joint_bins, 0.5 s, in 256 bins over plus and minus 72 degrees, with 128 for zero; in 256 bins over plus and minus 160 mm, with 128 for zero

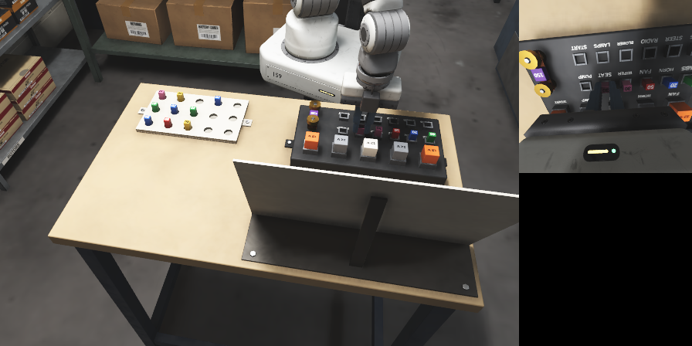R joints -44 14 128 0 37 22, 344 270 76, 1 0 -100, -37 93 0, 13. Torso joints 482. Base. Camera 1002 433 679, -54 -36 -76, -53 85 -2

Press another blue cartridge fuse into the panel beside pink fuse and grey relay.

129 124 127 128 134 127 55 128 128 128 128
